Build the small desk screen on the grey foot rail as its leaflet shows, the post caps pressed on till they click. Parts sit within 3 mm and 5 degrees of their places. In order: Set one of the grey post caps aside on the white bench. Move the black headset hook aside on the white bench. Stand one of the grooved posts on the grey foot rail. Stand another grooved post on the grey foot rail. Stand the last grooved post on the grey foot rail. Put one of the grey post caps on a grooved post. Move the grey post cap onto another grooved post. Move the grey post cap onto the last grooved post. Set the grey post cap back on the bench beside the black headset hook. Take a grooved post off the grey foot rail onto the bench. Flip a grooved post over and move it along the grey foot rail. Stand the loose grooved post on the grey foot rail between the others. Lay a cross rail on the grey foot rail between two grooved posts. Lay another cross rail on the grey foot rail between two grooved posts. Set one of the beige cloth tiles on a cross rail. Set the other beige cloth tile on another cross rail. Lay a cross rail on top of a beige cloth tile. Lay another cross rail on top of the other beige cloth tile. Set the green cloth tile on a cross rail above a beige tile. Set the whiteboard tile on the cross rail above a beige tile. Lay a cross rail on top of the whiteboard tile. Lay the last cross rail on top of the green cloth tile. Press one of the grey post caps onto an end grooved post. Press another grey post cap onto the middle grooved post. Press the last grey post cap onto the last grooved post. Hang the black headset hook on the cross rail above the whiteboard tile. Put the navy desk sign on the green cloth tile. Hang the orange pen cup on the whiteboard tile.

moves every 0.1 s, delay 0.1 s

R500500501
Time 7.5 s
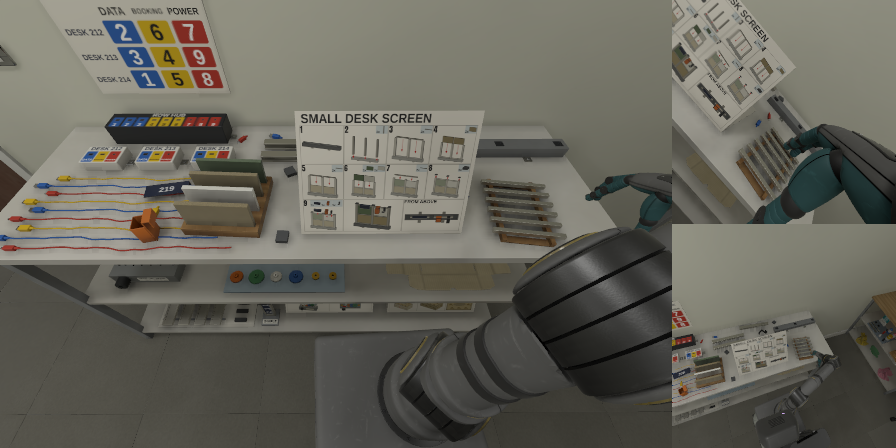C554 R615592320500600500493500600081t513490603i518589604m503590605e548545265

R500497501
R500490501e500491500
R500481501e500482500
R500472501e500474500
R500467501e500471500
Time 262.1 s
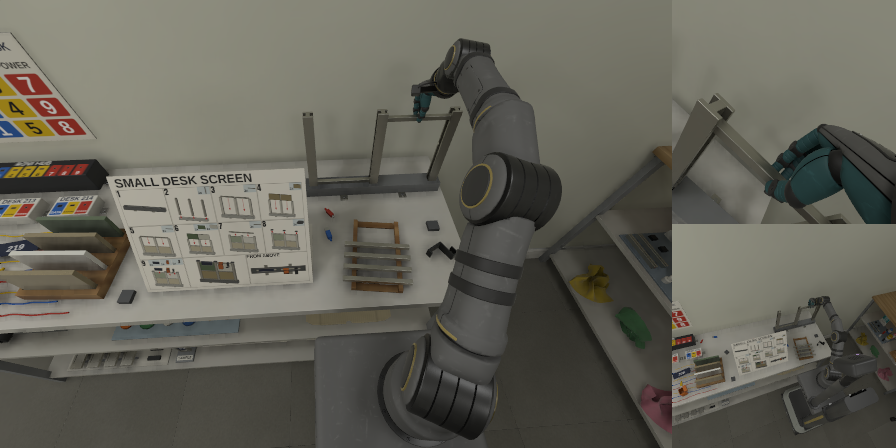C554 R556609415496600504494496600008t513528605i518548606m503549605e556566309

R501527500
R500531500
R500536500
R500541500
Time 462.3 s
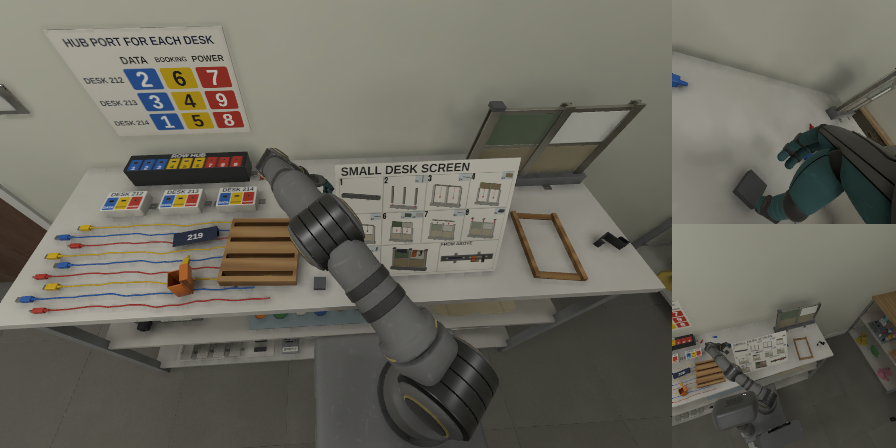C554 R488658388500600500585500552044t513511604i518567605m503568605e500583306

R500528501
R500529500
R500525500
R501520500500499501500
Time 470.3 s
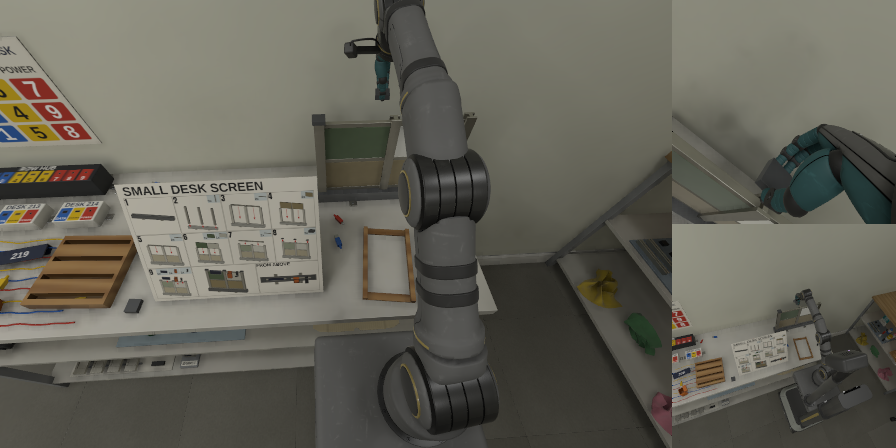C554 R529586406507600497508502600027t512519604i518559605m503559605e534562307

R526513503497487498500
R527516503496487498500
R520513502497490498500
R512508501
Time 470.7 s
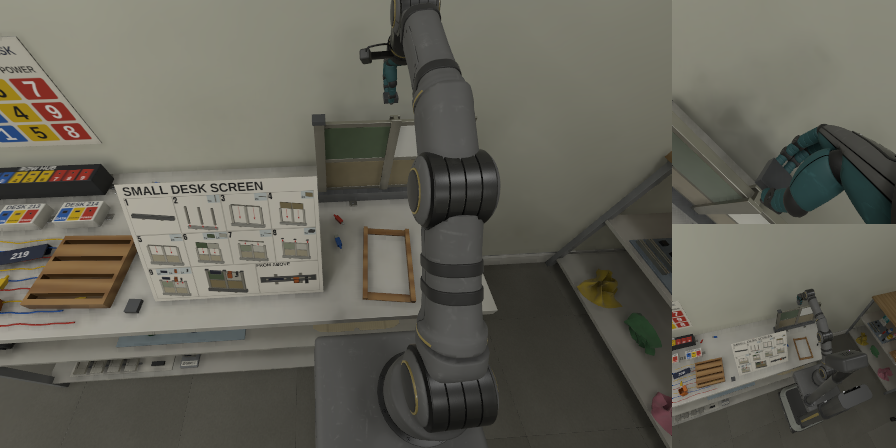C554 R535589407509599495497505600027t512519604i518559605m503559605e538562308

Rt502508498i499495499
hold
hold
hold
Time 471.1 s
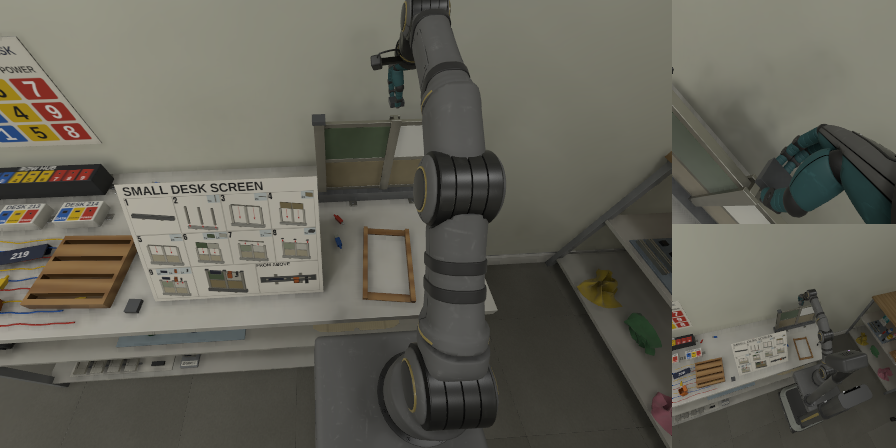C554 R538592407510599494492507599027t514519604i517559605m503559605e539563308

R500506501497499496500
R499513502494499492500
R499518503492498490500
R498518503491498490500t499508499
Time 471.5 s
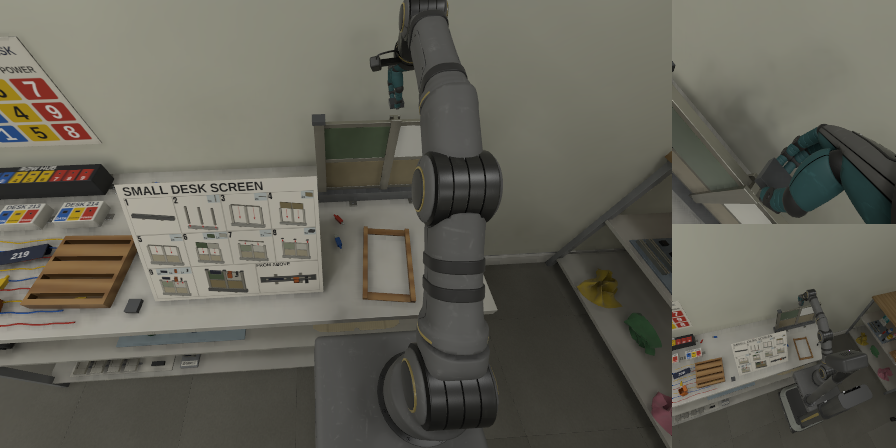C554 R538594408515599491492510599027t514519604i517559605m503558605e538566311

R500515502493498492500
R500512501
R501509500
R501507499
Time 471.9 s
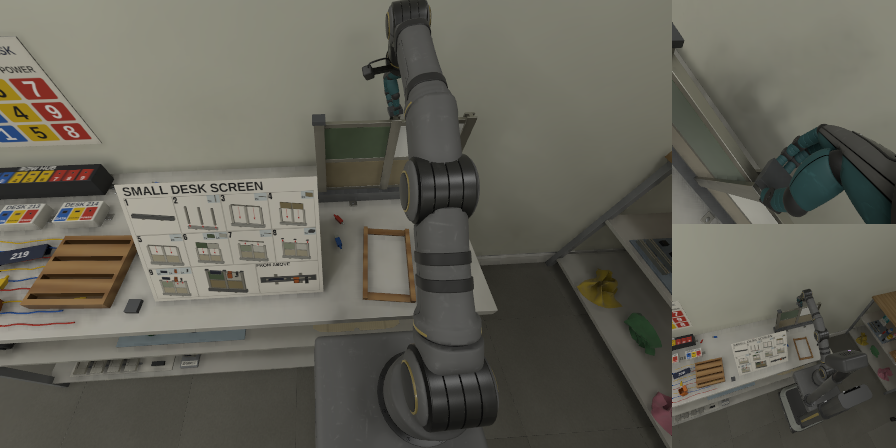C554 R538598408523596485491518598027t513519604i517559605m503558605e537570315

R503504497
R505502496
R505501496502500502500
R505500497504500504500
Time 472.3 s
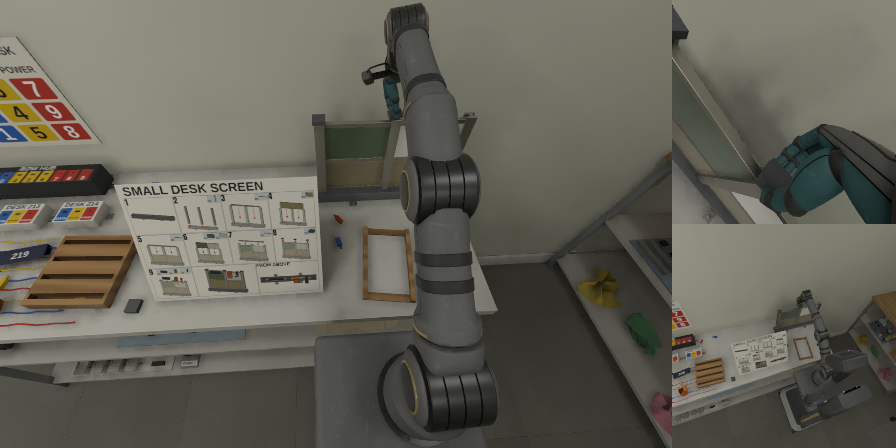C554 R538600407523596485491518598027t513519604i517559605m503558605e537568313

R504500497506500507500
R504500497507500509500
R505501496508500510500
R505501497508500511500
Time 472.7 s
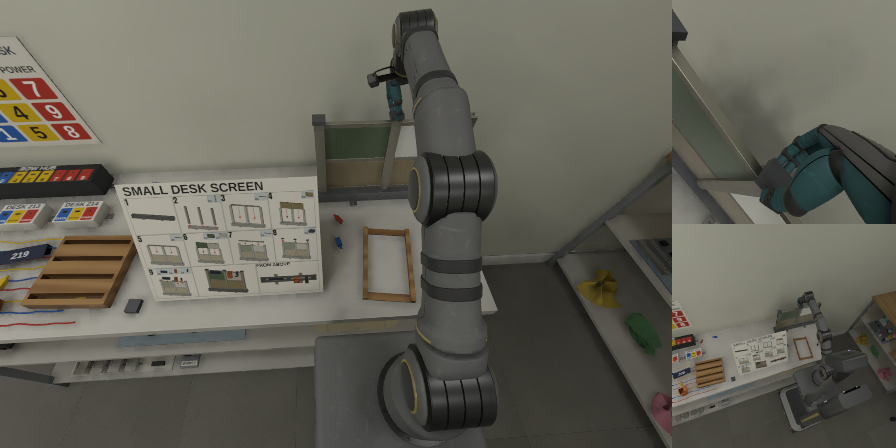C554 R539600407516598490490511599027t513519604i517559605m503559605e539562307

R505501497508500511500
R504501497508500511500
R504502497507501509500
R503502498506501507500
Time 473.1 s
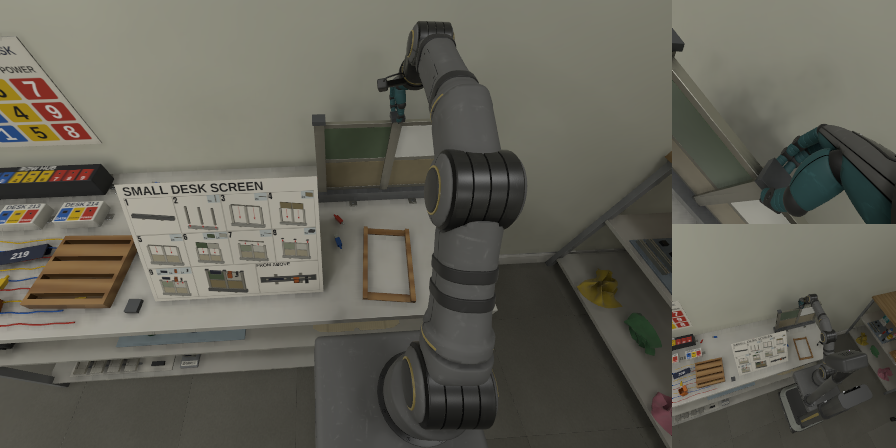C554 R540601406505600499489502599027t513519604i517559605m503559605e542558302

hold
hold
R501501500
hold
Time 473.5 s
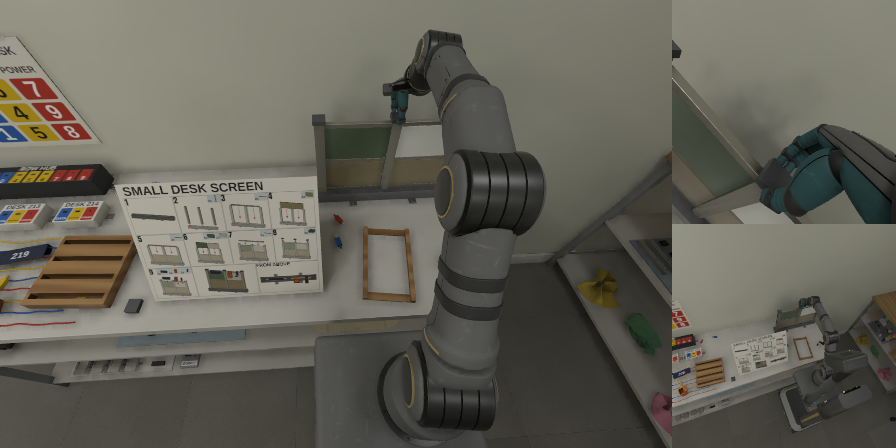C554 R540601406500600503490497599027t513519604i517559605m503559605e543556300

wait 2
R499501502499501499500t500512497i500493498m500496499
R497501503497501497500t500516496i500490498m500494499
R497503504
R498505503498501498500
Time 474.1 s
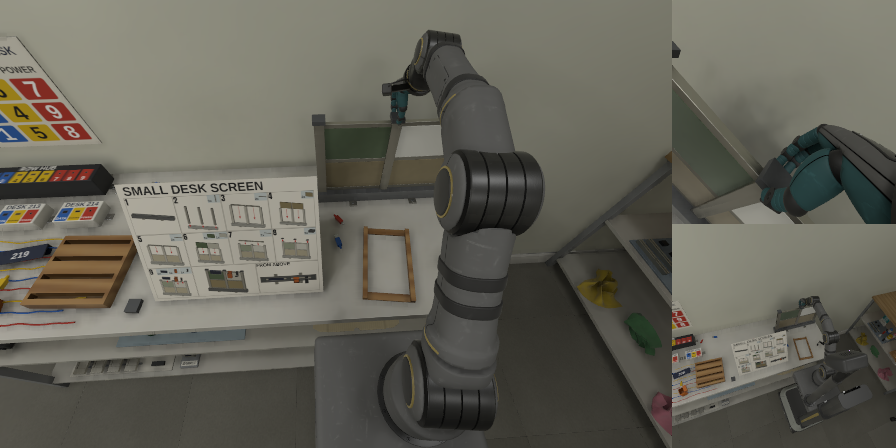C554 R540601406502600501490499600026t512520604i517558605m503558605e542557302

R499505502t501516496m501494498
hold
R500501500
R500497500
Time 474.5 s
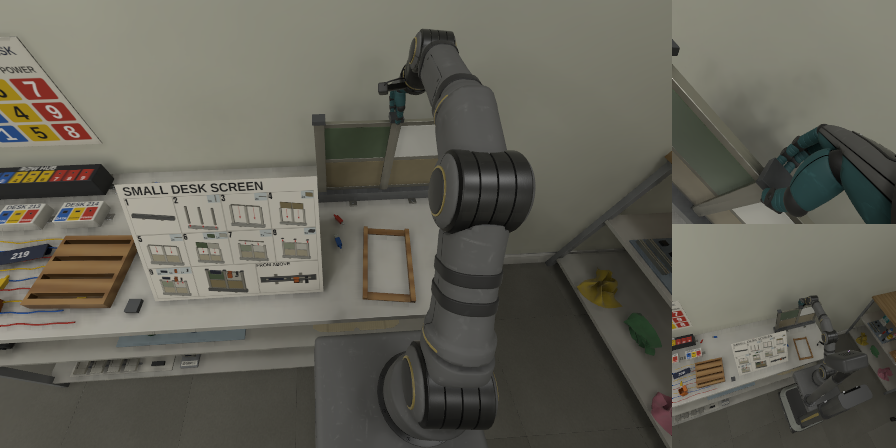C554 R539602407503600501491500600026t512520604i517558605m504558605e541558303

R500494500
R500492501
R500491503
R500493504
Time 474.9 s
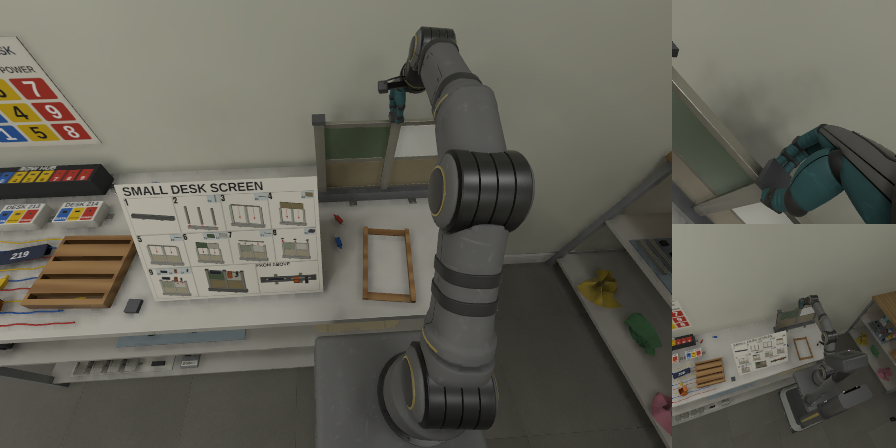C554 R539600407503600500491500600026t512520604i517558605m504558605e541558302

hold
hold
R501498501
hold
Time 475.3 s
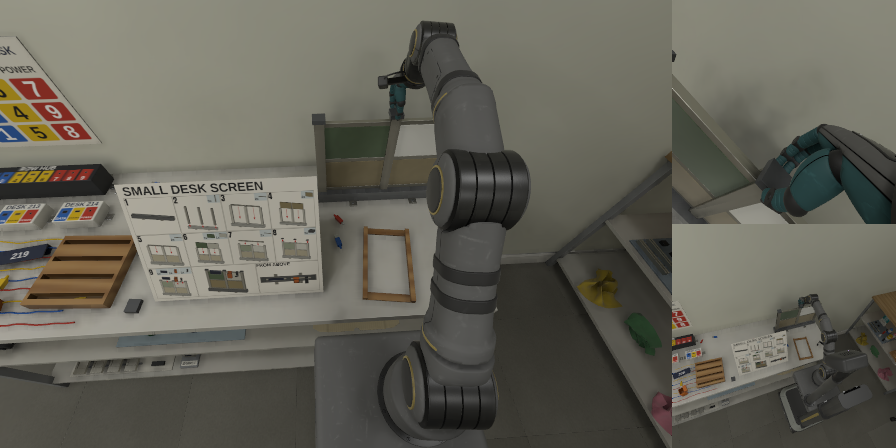C554 R539599408503600500491500600026t512520604i517558605m504558605e541559304

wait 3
R500501498500501499500
R500503496501502499500
R500506496
R500508497501502499500t503516496
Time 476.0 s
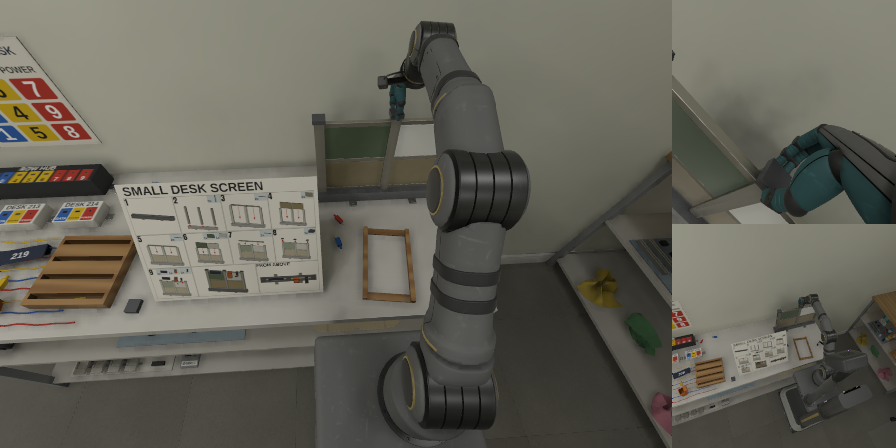C554 R539600407504600501492500600026t512520604i517558605m504558605e541558302

hold
hold
hold
hold
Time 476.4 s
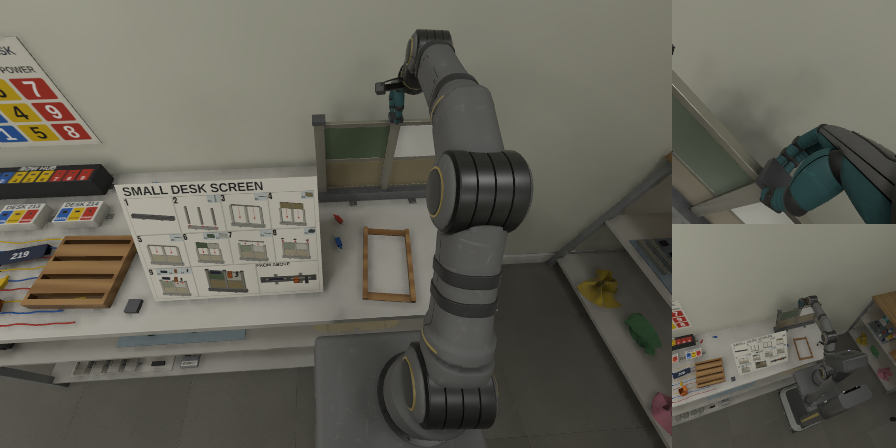C554 R539602407504600501494499600026t513519604i518558605m504558605e541557302

R501501500t501512497i500493498m499495498
Rt500504499i500498499m500498499
Rt500499500i500501500m500501500
Rt500499500m501502500
Rt500498500i500502500m500502500
Rt500498500i500503500m500503500
Rt500494500i500506500m500506500
Rt500495500
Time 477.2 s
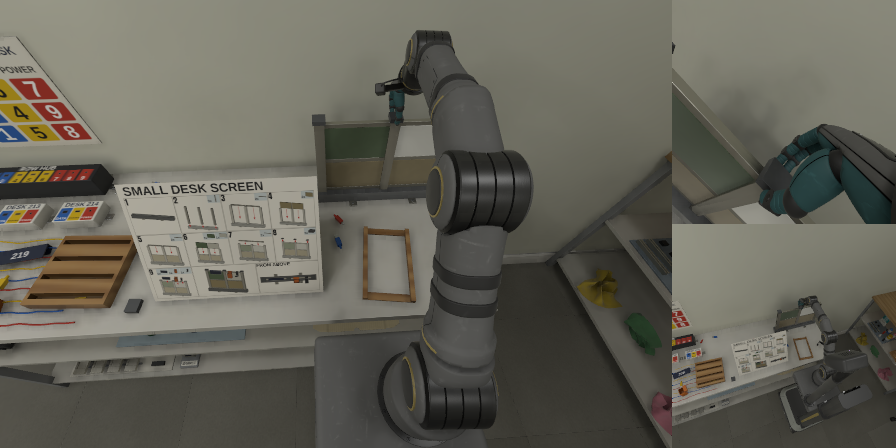C554 R539602407504600501494499600032t513517604i518561605m504561605e541557302

Rt500497500m500504500
hold
R500498500
R500488500
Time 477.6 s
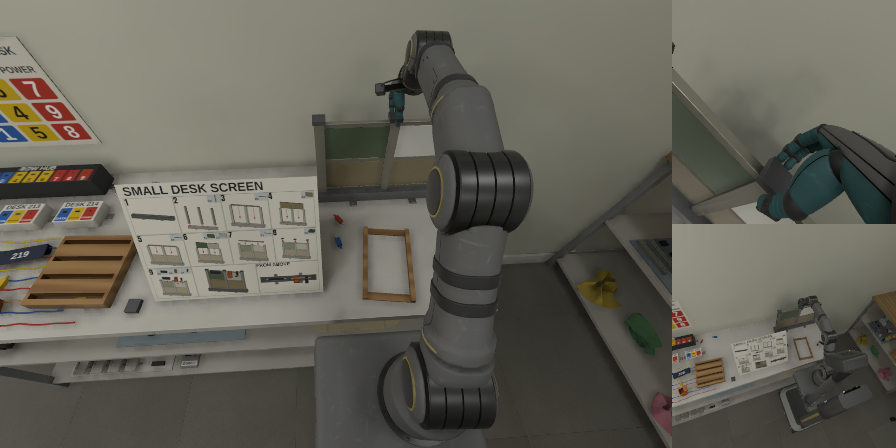C554 R539602407504600501494499600040t513513604i518565605m504566605e541557302

R498476500500499500500t500498500i500502500m499502500
R494469497500496500500
R488469494499491500500i500502500
R480475490499485501500
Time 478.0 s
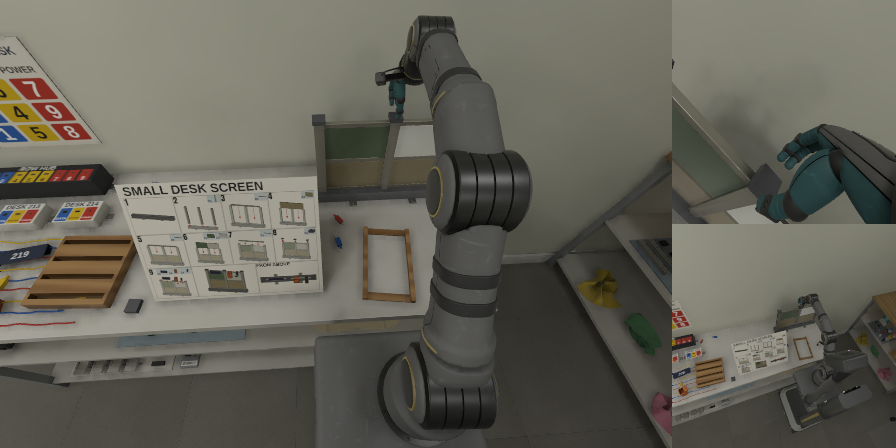C554 R537594406504600501491499600044t512511604i518567605m503568605e541557302

R474481487499481501500
R473488486499480501500
R476493487499482500500
R484497491499488500500
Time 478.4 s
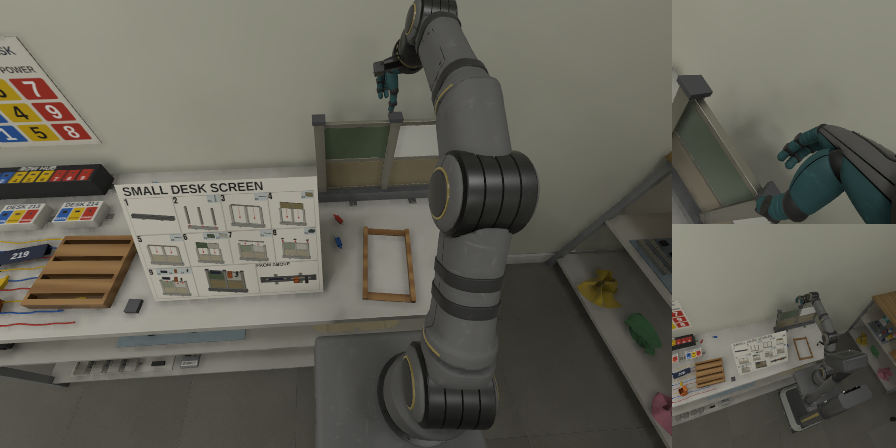C554 R530590402504600501471500596044t512511604i518568605m503568605e541556300

R492499495499493500500
hold
hold
hold
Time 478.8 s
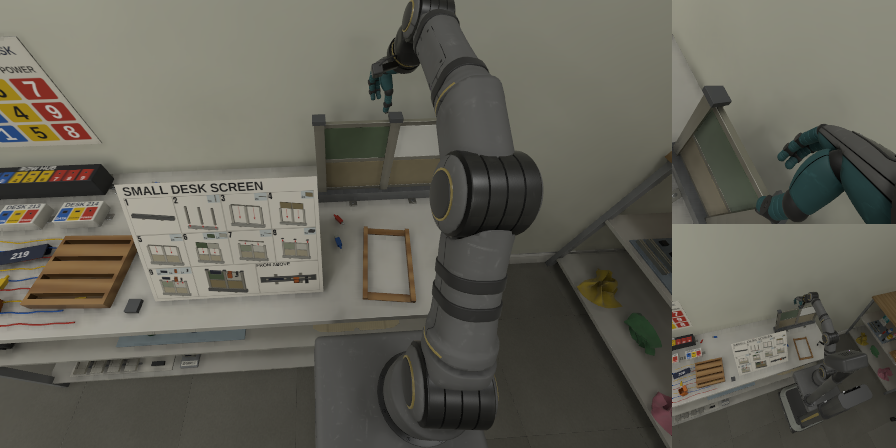C554 R527589401504600500465501594044t512511604i518568605m503568605e541556300

hold
B499502500
B497507500
B493514500
B488522499
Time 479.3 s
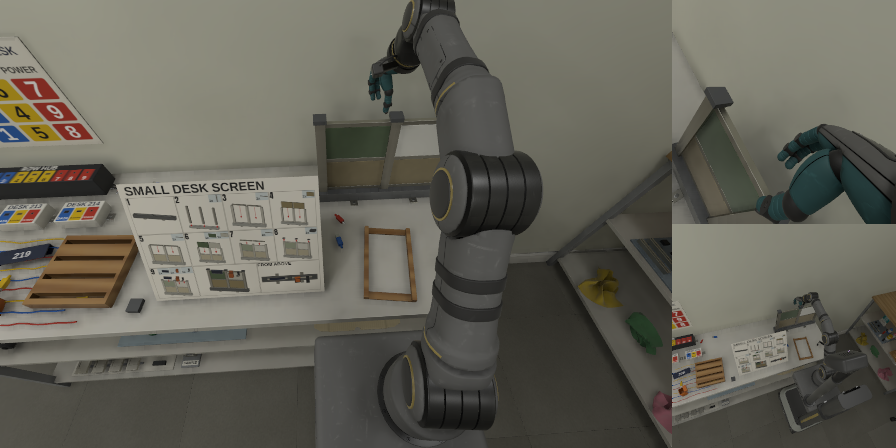C554 R527590401504600500465501594044t512511604i518568605m503568605e541556300

B484529499
B481537499
B478543499
B475549499
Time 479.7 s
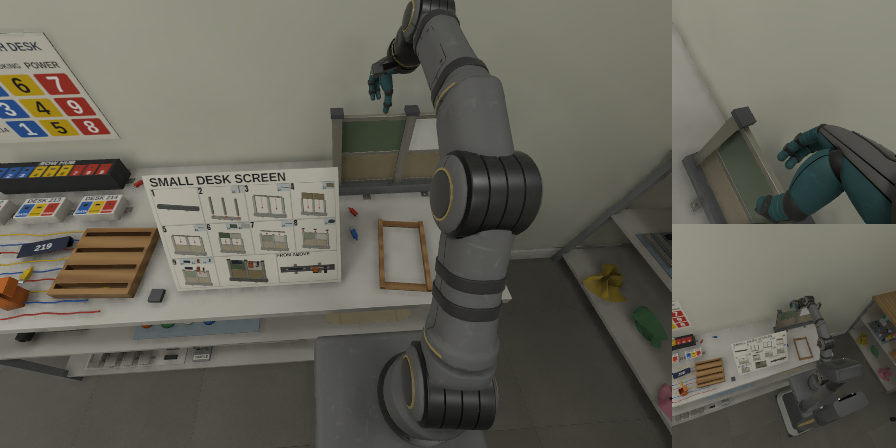C554 R527590401504600500465501594044t512511604i518568605m503568605e541556300

B472554499
B470558499
B469561499
B467564499
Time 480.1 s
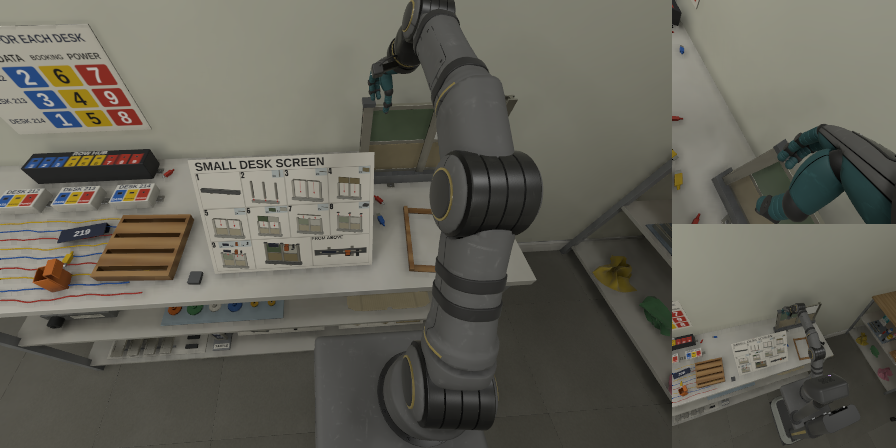C554 R527589401504600500465501594044t512511604i518568605m503568605e544556302

B466566499
B466567498
B466566498
B467565499
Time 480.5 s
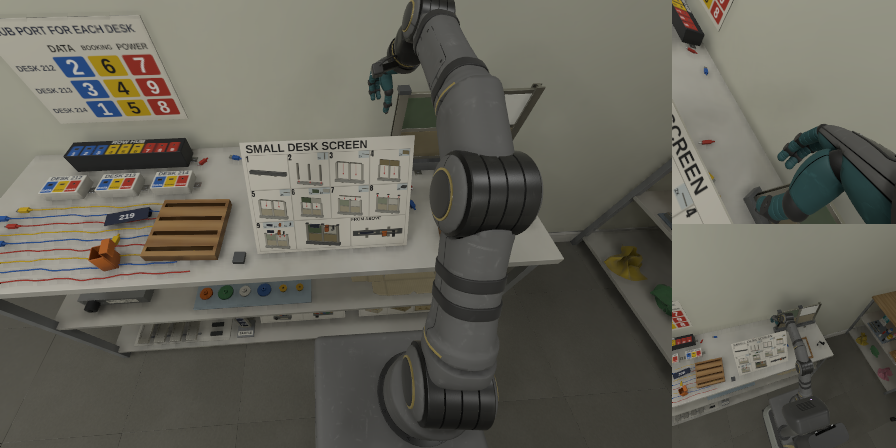C554 R527589401504600500465501594044t512511604i518568605m503568605e545556302

B468562499
B470559499
R501500501 B471555499
B474550499
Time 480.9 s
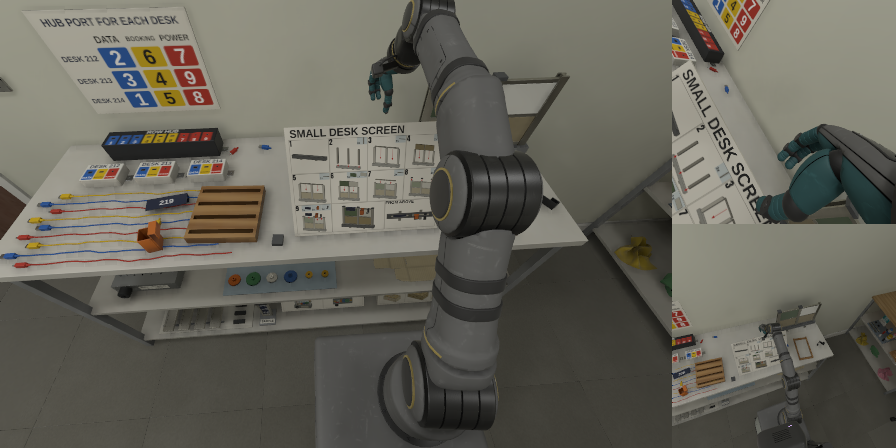C554 R528589401504600500465501594044t512511604i518568605m503568605e544556302

B477545499
B481538499
B484531499
B488524499
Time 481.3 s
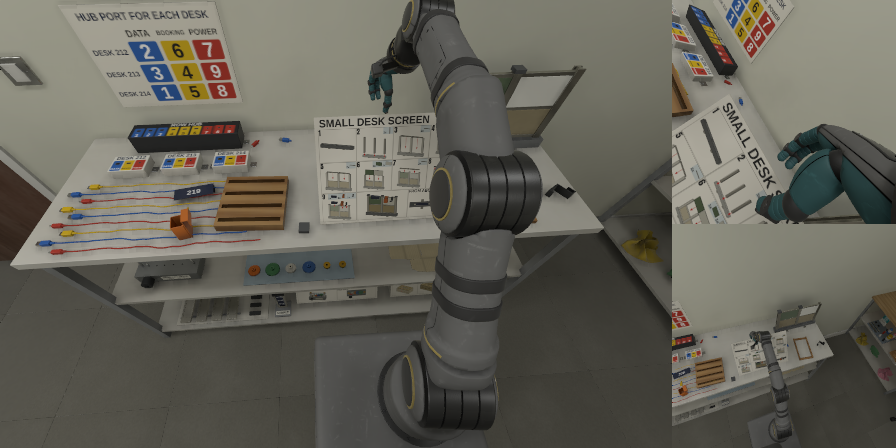C554 R528589401504600500465501594044t512511604i518568605m503568605e542556300

B491517500
B495509500
hold
hold
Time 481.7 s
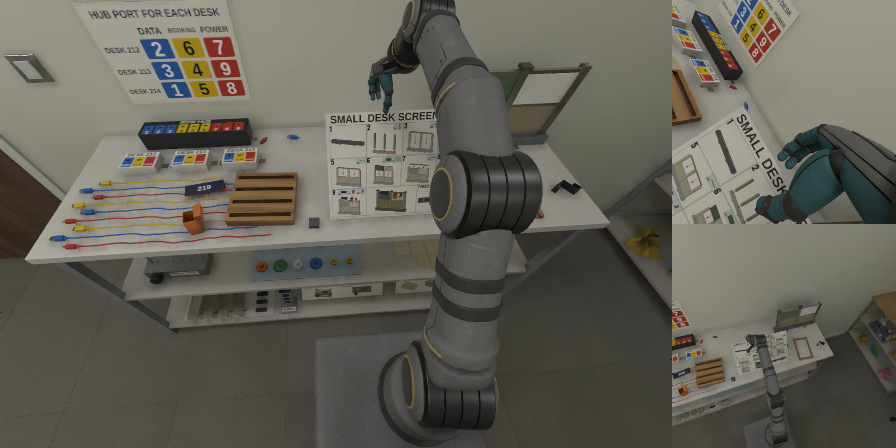C554 R528589401504600500465501594044t512511604i518568605m503568605e542556300

hold
hold
hold
hold
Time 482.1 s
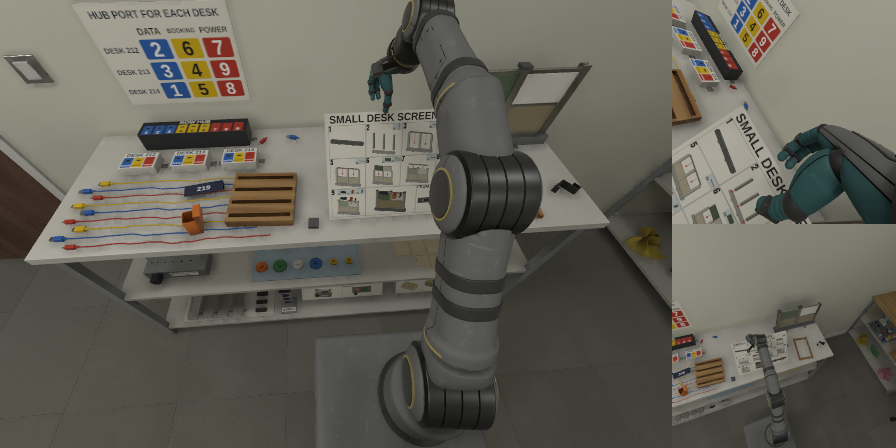C554 R527589401504600500465501594044t512511604i518568605m503568605e541556300

R491501494499495500500
R482504487499489500500
R473508482498483500500
R469514480498479501500
R468521481497477501500
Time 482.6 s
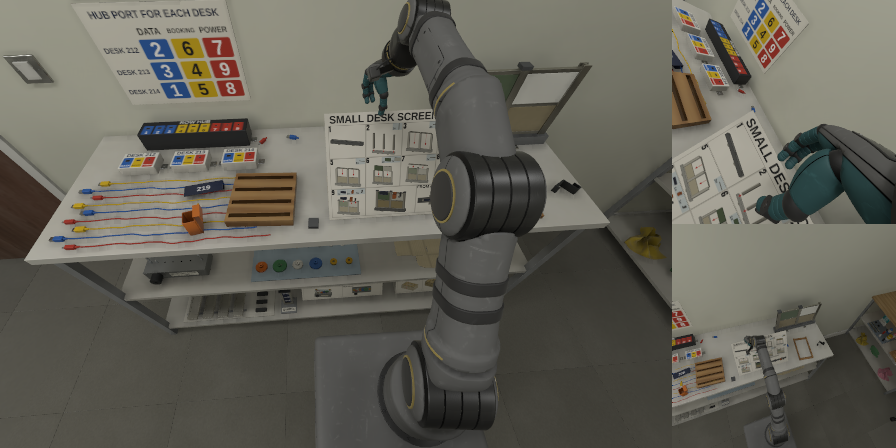C554 R522591397504600500455502589044t512511604i518568605m503568605e541555298

R468528481497475501500
R469535482497475501500
R469540482497475501500
R470546482497475502500
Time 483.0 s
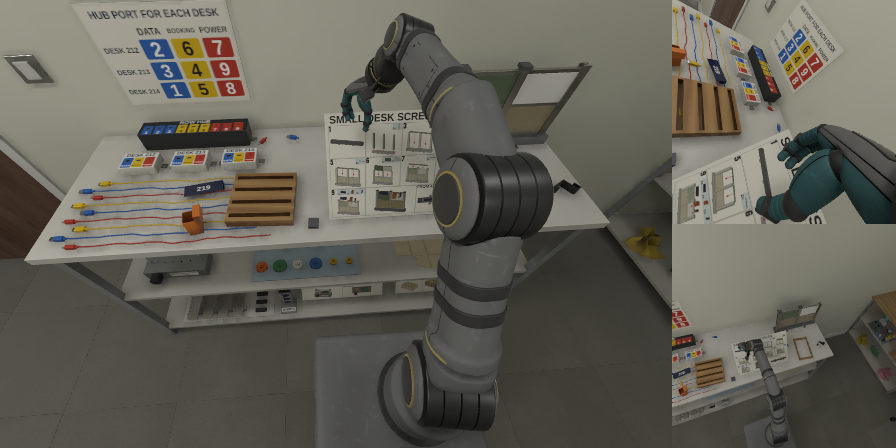C554 R512600391504600498434504575044t512511604i518568605m503568605e541554297

R470550482498474502500
R472554483498474502500
R473556483499474502500
R474559483499475502500
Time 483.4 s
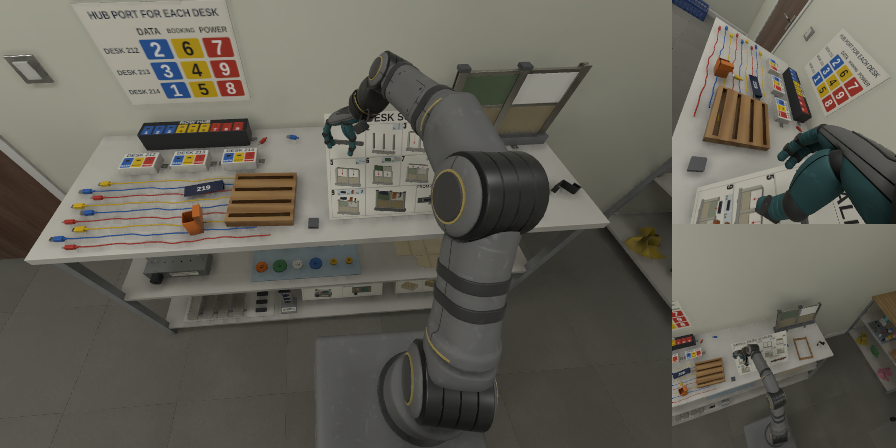C554 R503615386503600496416505554044t512511604i518568605m503568605e542557301

R474560483500475502500
R475562484500475502500
R476562485501475502500
R477562486501475503500
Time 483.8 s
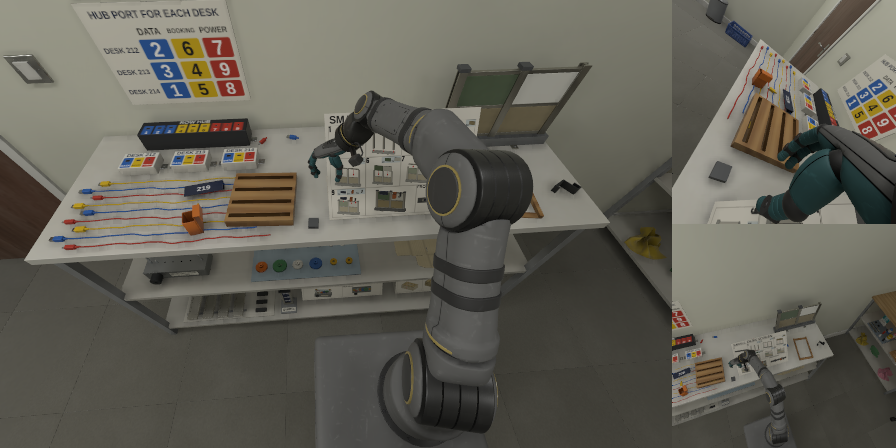C554 R496631381503600496405504532044t512511604i518568605m503568605e543560306

R478560486502475503500
R481554487502478502500
R485545490502482502500
R490529493502488501500
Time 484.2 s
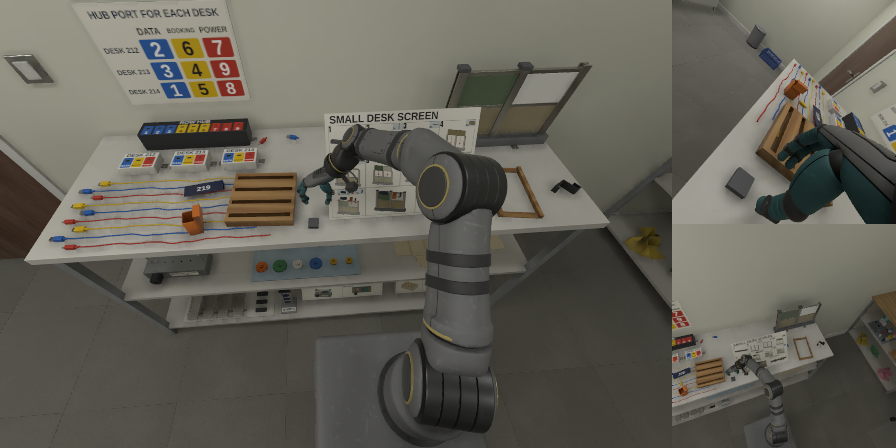C554 R488652376501600499400501504044t512511604i518568605m503568605e543571316

hold
hold
R500502499
hold
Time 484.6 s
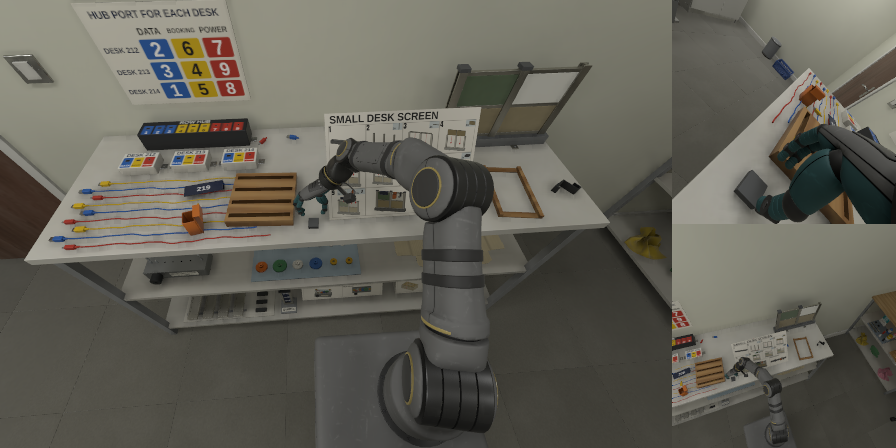C554 R486658375500600500400500496044t512511604i518568605m503568605e543574317

hold
R500510501500501500500
R500520501500502500500
R500528501
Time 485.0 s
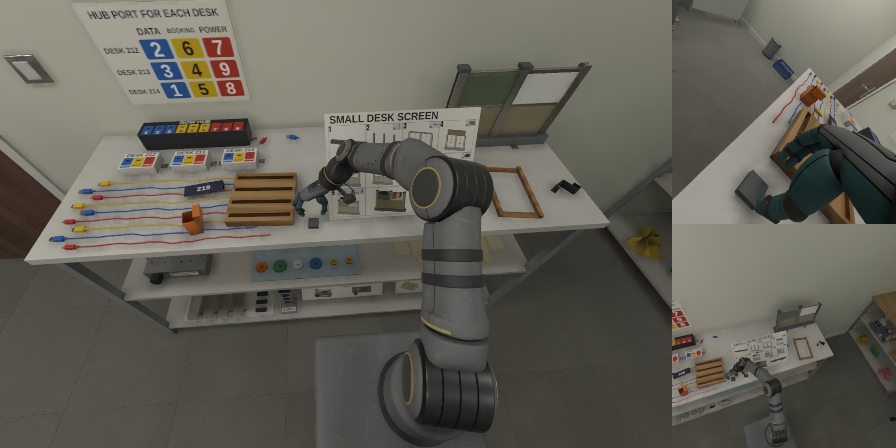C554 R486659375500600500400500496044t512511604i518568605m503568605e543575318

R501529500500502500500
R501526500
R501520500
R501513500
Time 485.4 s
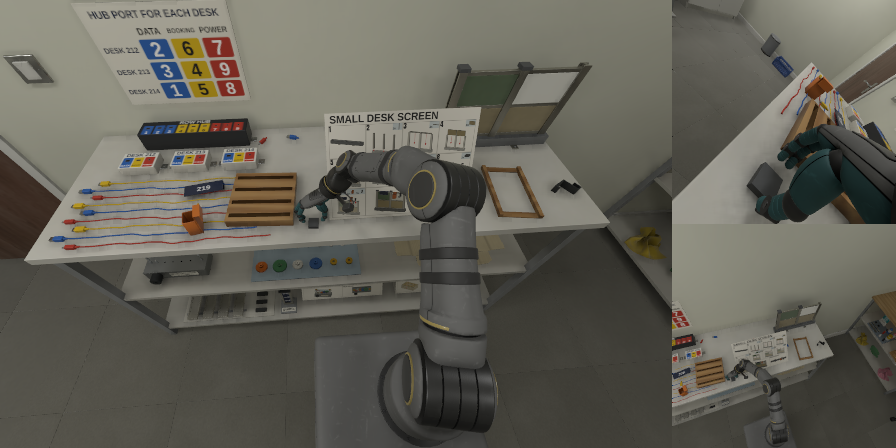C554 R486668375500600500400500498044t512511604i518568605m503568605e543579321

hold
hold
Rt500503500i500497500m500497500
Rt500506500i500495500m500495500
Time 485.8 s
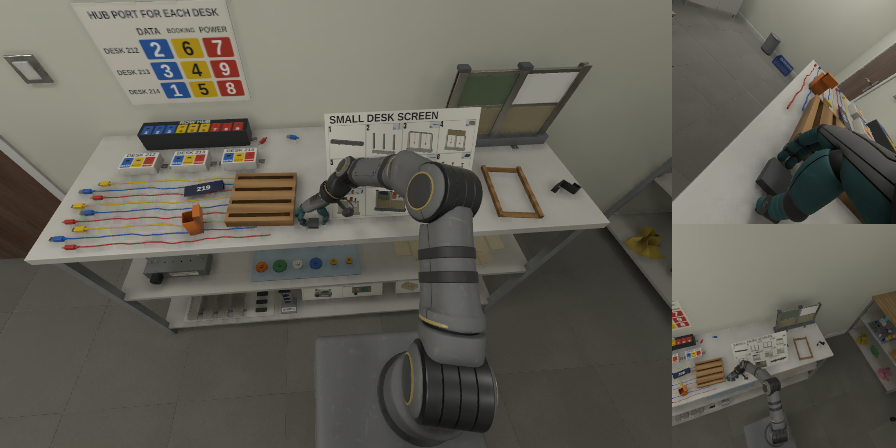C554 R486670375500600500400500498044t512511604i518568605m503568605e543580321

hold
Rt500505500i500495500m500495500
Rt500504500i500495500m500495500
Rt500504500m500495500
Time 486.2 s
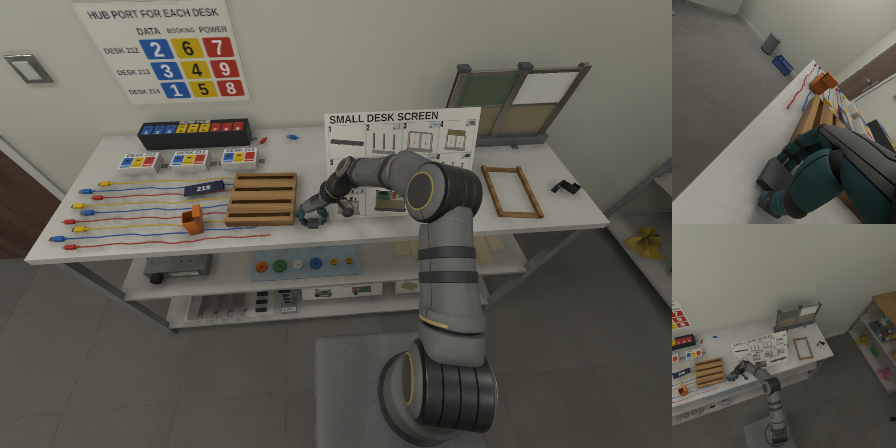C554 R486670375500600500400500498033t513517604i518562605m503562605e543580321

Rt500504500i500496500m500495500
Rt500499500i500495500m500495500
Rt500503499i500498499m500499499
Rt501508498i500497499m500499499
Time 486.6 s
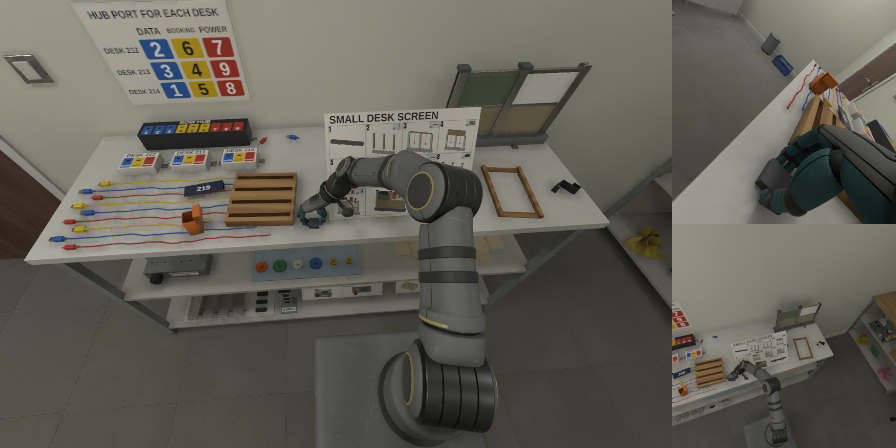C554 R486670375500600500400500498028t513517605i518558605m503558606e543580321

Rt501511498
Ri500496499m500498499
Rt500508499
Rt500507499m501496499
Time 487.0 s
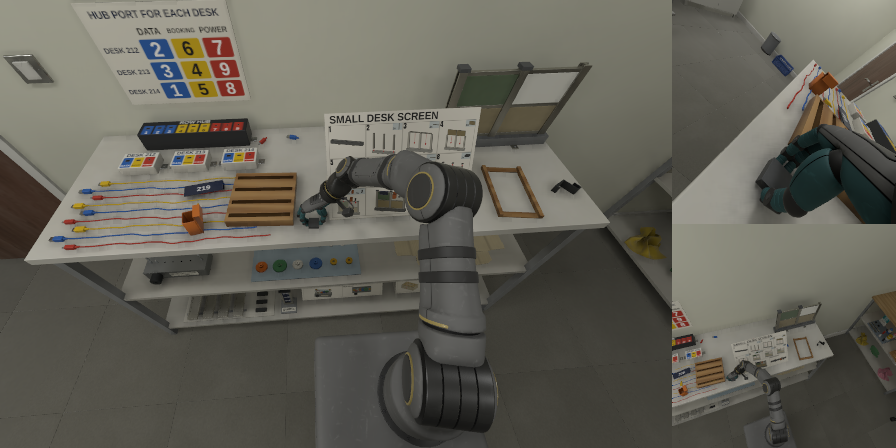C554 R486670375500600500400500498027t513520604i518559605m503559605e543580321

hold
hold
hold
hold
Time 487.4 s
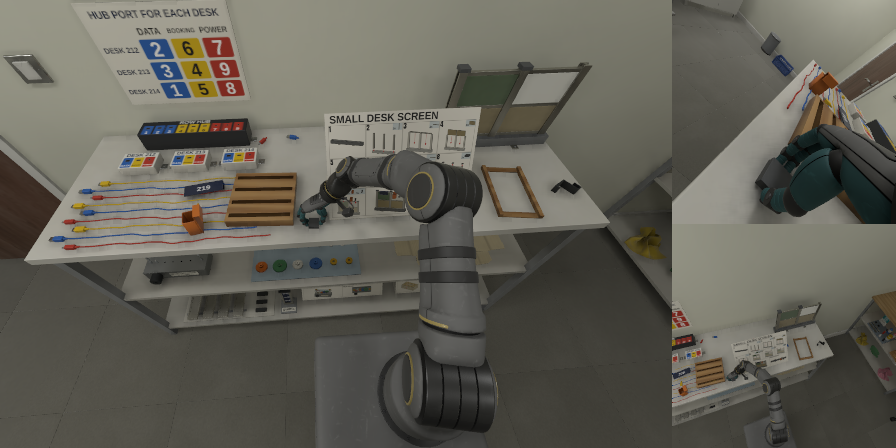C554 R486670375500600500400500498027t513519604i518559605m504559605e543580321

R500499500
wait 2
R500486500
R501473500
R504460502499503500500
R507455504498508499500
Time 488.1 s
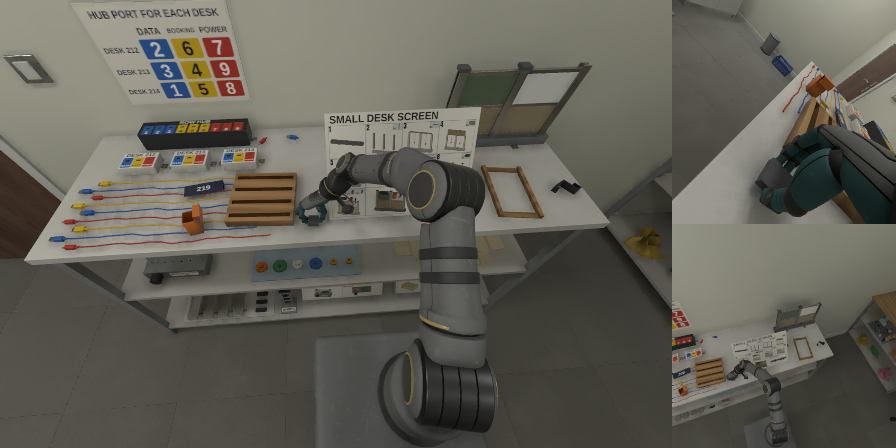C554 R486664375500600500400500499027t513519604i518559605m504559605e543576319

R513451509498514498500
R519448513498519498500
R524447516498523498500
R526448517499525498500
